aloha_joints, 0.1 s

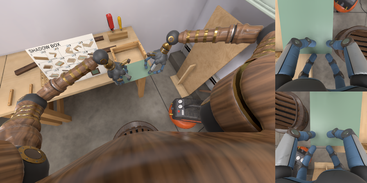R joints 66 89 -115 112 -78 53 -103, 569 -258 51, -5 41 -91, 77 -57 -30, 56, tips 0 -37 179, 38 0 179, 0 38 179, -38 0 179. L joints 41 55 -93 117 62 -82 124, 547 -32 48, 3 -36 -93, -64 -73 26, 50, tips 0 35 179, 35 0 179, 0 -35 180, -35 0 179. Torso joints 322. Base. Camera 96 -18 744, 40 -11 -91, -26 -97 0
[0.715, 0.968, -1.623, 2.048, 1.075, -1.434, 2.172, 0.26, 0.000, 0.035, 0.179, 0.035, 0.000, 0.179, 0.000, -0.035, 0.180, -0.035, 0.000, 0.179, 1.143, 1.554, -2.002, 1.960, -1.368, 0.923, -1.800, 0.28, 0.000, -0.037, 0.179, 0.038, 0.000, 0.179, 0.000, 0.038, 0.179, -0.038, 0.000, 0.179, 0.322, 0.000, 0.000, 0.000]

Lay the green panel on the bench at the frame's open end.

[0.720, 0.953, -1.640, 2.028, 1.059, -1.395, 2.150, 0.18, 0.000, 0.035, 0.179, 0.035, 0.000, 0.179, 0.010, -0.026, 0.176, -0.027, 0.009, 0.176, 1.136, 1.529, -2.012, 1.944, -1.379, 0.901, -1.810, 0.21, 0.000, -0.037, 0.179, 0.038, 0.000, 0.179, 0.008, 0.028, 0.176, -0.029, -0.007, 0.176, 0.322, 0.000, 0.000, 0.000]
